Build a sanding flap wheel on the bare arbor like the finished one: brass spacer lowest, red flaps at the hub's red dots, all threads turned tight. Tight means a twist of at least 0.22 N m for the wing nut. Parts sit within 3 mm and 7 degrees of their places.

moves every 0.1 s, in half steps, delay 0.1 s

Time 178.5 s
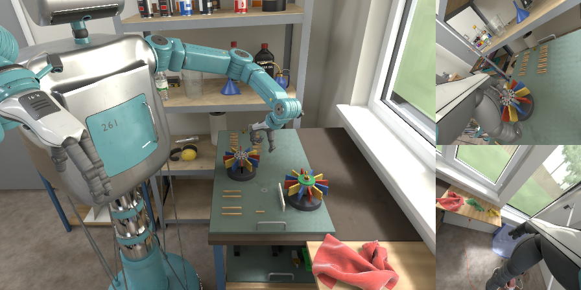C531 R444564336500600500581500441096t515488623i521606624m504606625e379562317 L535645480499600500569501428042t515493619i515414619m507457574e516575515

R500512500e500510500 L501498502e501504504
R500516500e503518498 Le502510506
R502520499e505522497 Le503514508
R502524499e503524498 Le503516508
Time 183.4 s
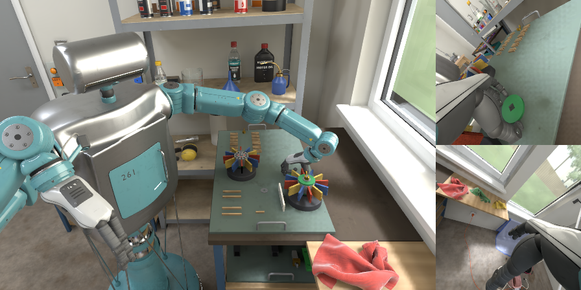C531 R444601336500600500581500441096t515488623i521606624m504606625e381597312 L568681476500600500584500445042t515492618i515414619m507457574e529606486

hold
L500508500t500497494i499504494
Lt501491499i501510499m500500499
Lt502481497i502518497m500500497
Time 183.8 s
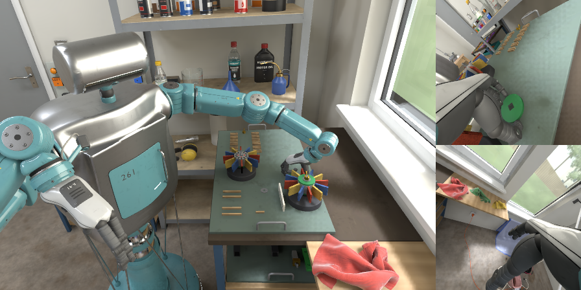C531 R444601336500600500581500441096t515488623i521606624m504606625e381597312 L568681476500600500584500445039t515491615i515417616m507457574e529606486

Lt502480497i502518496
L498506501t501488497i501510496m500500497
Lt500493498i500505498m500500497
L500510500i501505499m500500497
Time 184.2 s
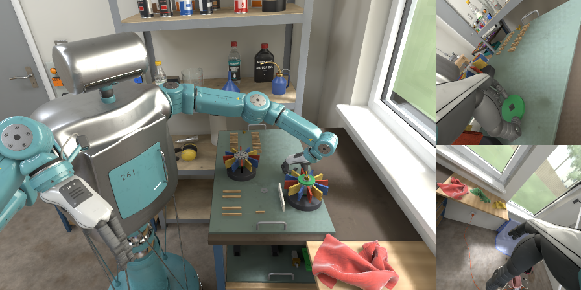C531 R444601336500600500581500441096t515488623i521606624m504606625e381597312 L568681476500600500584500445030t515485615i516423615m507456570e529607486

Li501506498m500500497
L498510501t501490499i501508498m500500497
L498512501t501489498i501509497
L498514501t501488498i501509497m500499499
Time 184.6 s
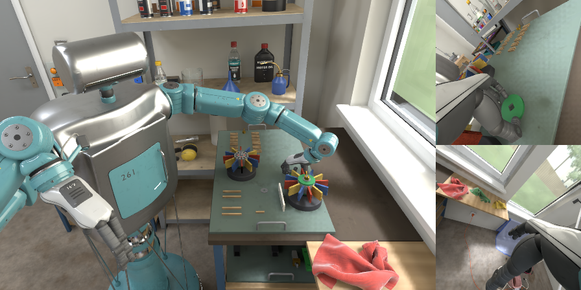C531 R444601336500600500581500441096t515488623i521606624m504606625e381597312 L568681476500600500584500446031t515486614i516423614m507456567e529607485

Lt501487497i501510496
Li502511496
Lt501486497i502512496
hold
Lt501484496i502514495
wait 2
Lt501482496i502516495m500500499
L499506503
L499500503t501481496i502517495m500500498
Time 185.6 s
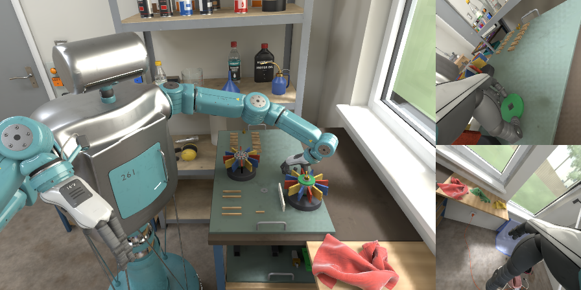C531 R444601336500600500581500441096t515488623i521606624m504606625e381597312 L568682476500600500584500446032t516486612i516422612m507455566e529607485

L498492501
L498484501t501479495i502519494
L497470502
L491458501500498500500t502478494i503520493
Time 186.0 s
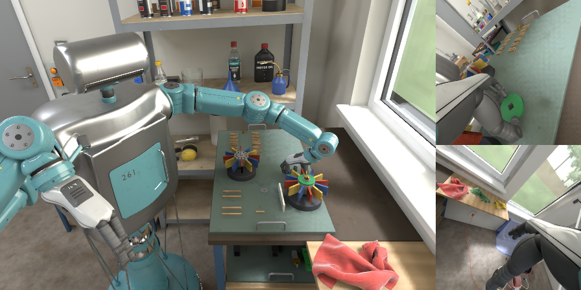C531 R444601336500600500581500441096t515488623i521606624m504606625e381597312 L568680476500600500584500445032t515485612i516422612m507455564e529606487

L483452504500494500500e499456542
L473454506500492500500
L465458509500490500500
L459462511500488500500
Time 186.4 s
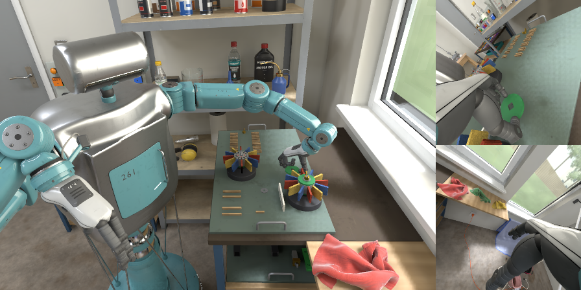C531 R444601336500600500581500441096t515488623i521606624m504606625e381597312 L564671477501600500586500448031t515485612i517422613m507455564e529598495

L458464509498488501500
L456468510499488503500
L455470512501486502500
L455472512500486500500i502521492m500499499
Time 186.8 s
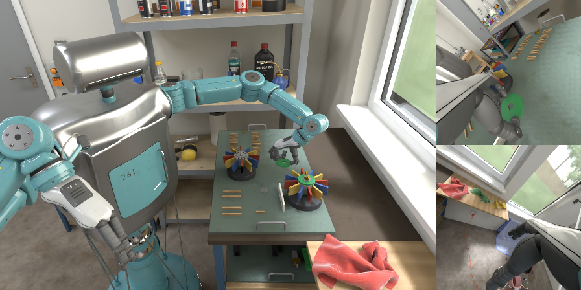C531 R444601336500600500581500441096t515488623i521606624m504606625e381597312 L555663479500600500590500456031t515485612i517422613m507455564e526593508

L452474511498486501500
L450474512499486503500
L452474511501486502500
L452476511500486500500
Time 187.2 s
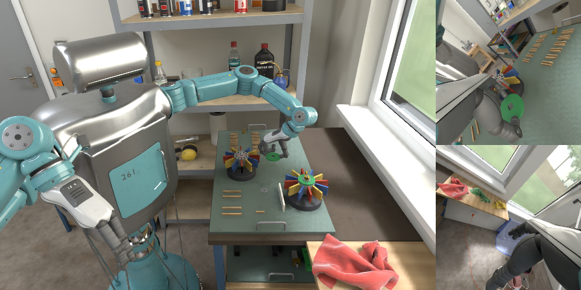C531 R444601336500600500581500441096t515488623i521606624m504606625e381597312 L545658482501600500594499466032t516485612i515422612m507455563e522591519

L452476511498486501500
L453474513499486503500
L453476513501486502500
L452478511500486500500
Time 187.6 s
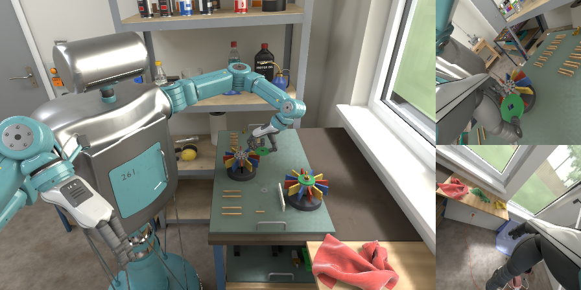C531 R444601336500600500581500441096t515488623i521606624m504606625e381597312 L535652485500600500597500476032t516485612i515422612m507455563e516591529

L452480511500486500500
L450482512499486503500
L452490511499486503500
L452500511500486500500
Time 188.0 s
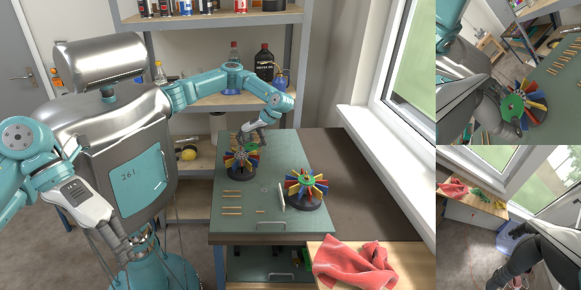C531 R444601336500600500581500441096t515488623i521606624m504606625e381597312 L524648488501600500599499486032t516485612i515422612m507455563e509592537

L461510510500488500500
L476522507
L489522502501496502500
L496512501
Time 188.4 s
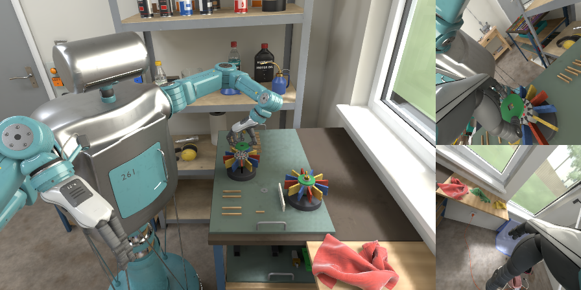C531 R444601336500600500581500441096t515488623i521606624m504606625e381597312 L516650490501600500600499494032t516485612i515422612m507455563e503593543

L500504500
hold
L500500500
hold
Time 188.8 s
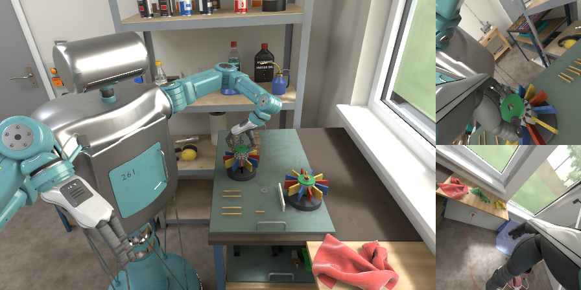C531 R444601336500600500581500441096t515488623i521606624m504606625e381597312 L516652490500600500600500495032t516485612i515422612m507455563e503593543

hold
L500502500504502499500
L500508500507504500500
L500516500
L500522500503500501500
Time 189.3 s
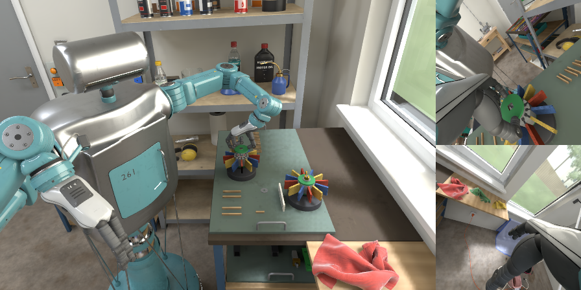C531 R444601336500600500581500441096t515488623i521606624m504606625e381597312 L516653490500600504600500493032t516485612i515422612m507455563e504593542

L498522501502500499500
L498518501
L500514500
L500510500
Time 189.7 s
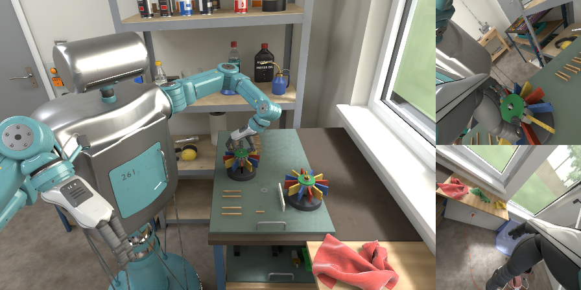C531 R444601336500600500581500441096t515488623i521606624m504606625e381597312 L515658490501600504600500493032t516485612i515422612m507455563e505594541

L500508500
L500506500
hold
hold
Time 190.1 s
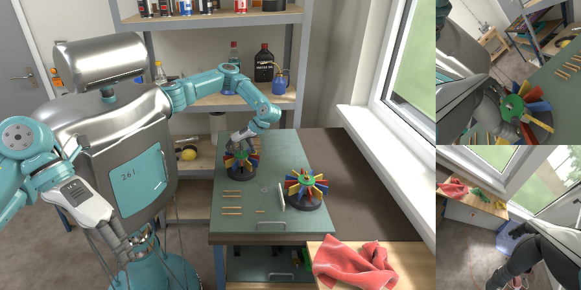C531 R444601336500600500581500441096t515488623i521606624m504606625e381597312 L515659490501600504600499493032t516485612i515422612m507455563e505594541

L500500500
hold
Lt501478494
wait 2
Lt500489498i502511497
Lt501500500i500501500
Lt500501502i500499502
Lt500502503i499498503
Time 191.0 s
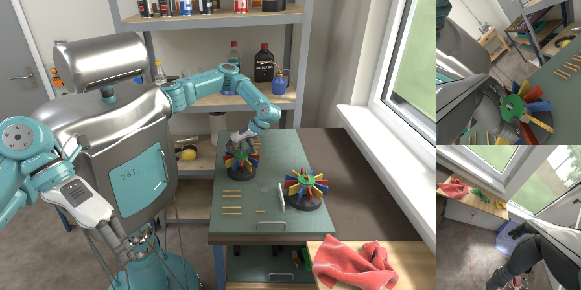C531 R444601336500600500581500441096t515488623i521606624m504606625e381597312 L515659490501600504600499493032t515485612i515422612m507455563e505594541

L500500500t500502504i500497505
Lt499502504i500498504
Li500499503
Lt498500502i500500502
L500502500
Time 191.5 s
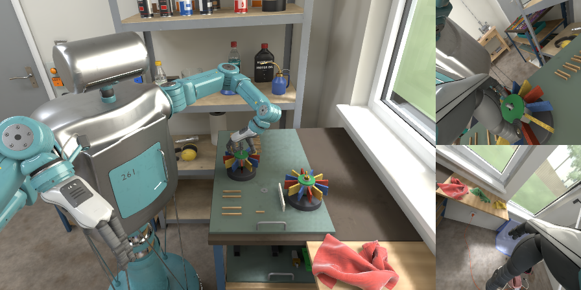C531 R444601336500600500581500441096t515488623i521606624m504606625e381597312 L515659490501600504600499493037t515489617i515419618m507455563e505594541

L500500500t500500501
L500498500
L500492500t501500500
L504484495500496500500t501503499i500501492m500502511
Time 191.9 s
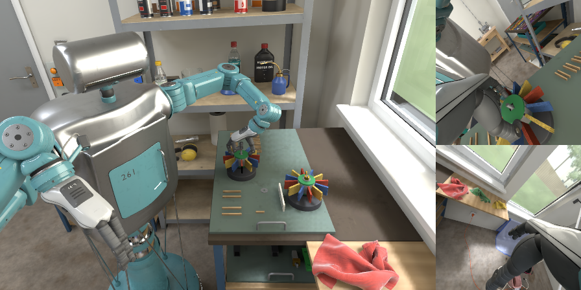C531 R444601336500600500581500441096t515488623i521606624m504606625e381597312 L515658490501600504600500493038t514489618i515418619m507455563e505594541

L510480486500490500500i502507489
L520486472498482501500i501508490
L532500454498470501500t500494497i500501501
L544514436497458499500t501481492i501508497m500500498
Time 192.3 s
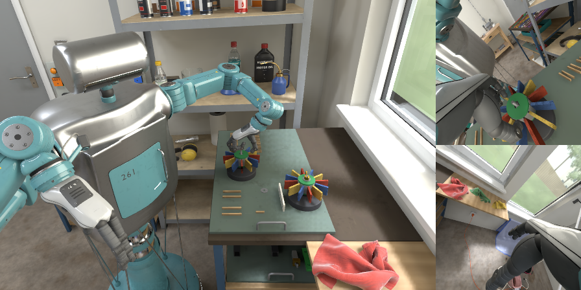C531 R444601336500600500581500441096t515488623i521606624m504606625e381597312 L518655487500600504600500501036t515492617i516425609m507457573e507593540

L553522422496448501500t500497493i501502498m500500501e539494459
L557532417494444499500t501498492i500499497e537494458
L558544419496444498500t500504500i500501499m500500501e534500457
L547556431496452498500t500494502i501510497m500500498e531508457
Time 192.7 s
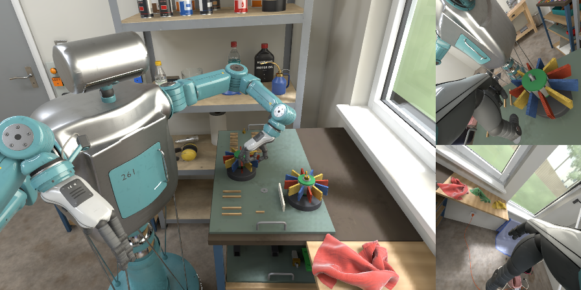C531 R444601336500600500581500441096t515488623i521606624m504606625e381597312 L528660471499600502593501536025t516483609i517428607m507457574e515592531

L533564453496466498500t500499498i500500501m499500500
L518560473498480497500t500501496
L508548490499492498500m500500501
L502528496t501498499i500498500
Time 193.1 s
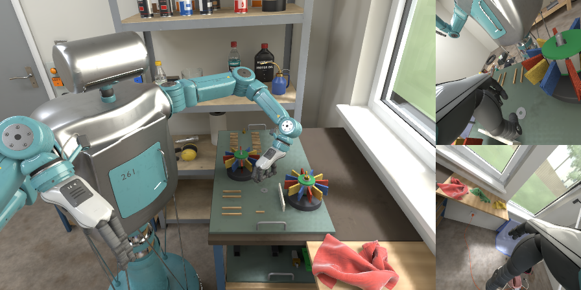C531 R444601336500600500581500441096t515488623i521606624m504606625e380597312 L535672460499600500581500559023t516481608i517429608m506457574e520595523

L501512497
L500504500
hold
hold
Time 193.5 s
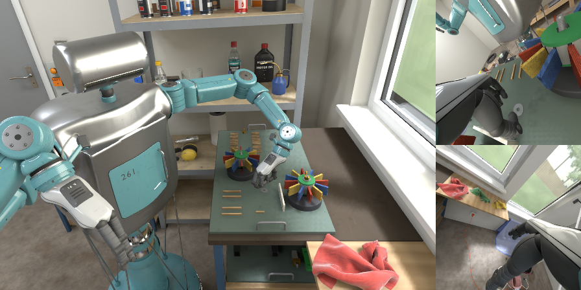C531 R444601336500600500581500441096t515488623i521606624m504606625e380597312 L536676459500600500580501560022t517479607i517428608m506457574e520596521

hold
L500516500500498500500
L501532502
L501538502
L500532500502500499500
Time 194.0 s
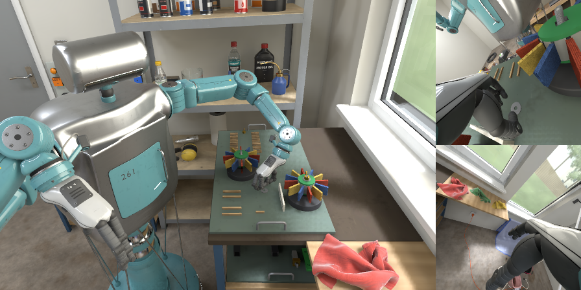C531 R444601336500600500581500441096t515488623i521606624m504606625e380597312 L536679460500600500580501560022t517479607i517428608m506457574e521597521

L500522500
L498512501
hold
hold
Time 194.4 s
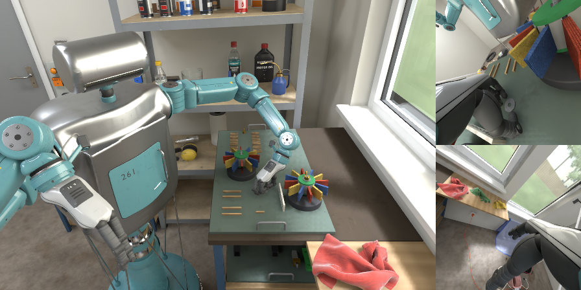C531 R444601336500600500581500441096t515488623i521606624m504606625e380597312 L536684460500600500580500560022t517479607i517428607m506457574e521599519

Lt500497500i500502501
Lt500495500i500504501
Li500504501
L501504502t500497500i500505500
Lt500498500i500505500
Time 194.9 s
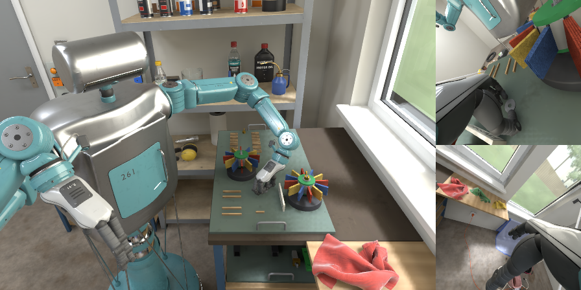C531 R444601336500600500581500441096t515488623i521606624m504606625e380597312 L535684459500600500580500560016t517475607i517431608m506457574e521599519

Li500505500
Lt500498500i500505501
Lt501497500i501504501
Lt500501500i500501500
Lt500498499i500502499m500500499
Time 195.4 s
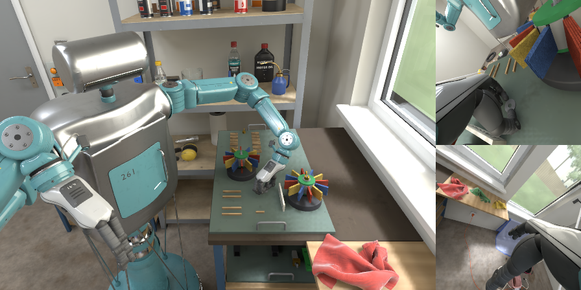C531 R444601336500600500581500441096t515488623i521606624m504606625e380597312 L536684459500600500580500560012t517473607i518435608m506457574e522599519

Lt500497498i500503498m500500497
L501498502i500504499
L501490502t500497499i501504499m500500497
L500482500m500500497
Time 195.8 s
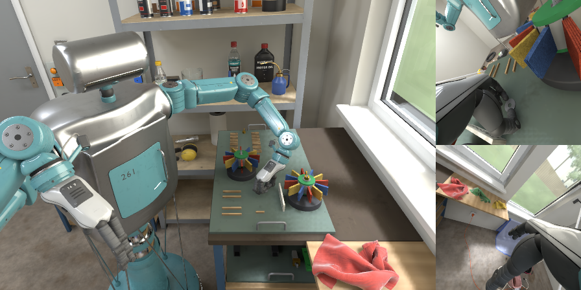C531 R444601336500600500581500441096t515488623i521606624m504606625e380597312 L536684460500600500580500560012t517473606i517435608m506457571e521599519

L498476501i501505498m500500497
L498462501
L496446505m500500497
L490428517
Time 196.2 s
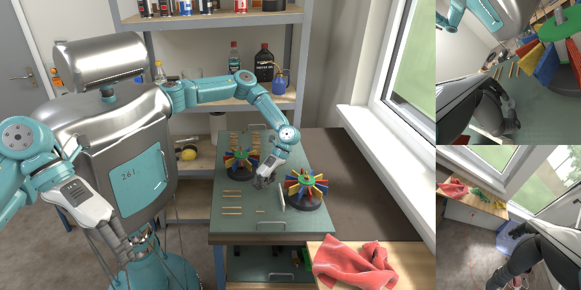C531 R444601336500600500581500441096t515488623i521606624m504606625e380597312 L535677460500600500580500560012t517473607i518435608m506457568e520597521

L480418531
L465422551501500502500m500499498
L453432569
L446446580502500503500
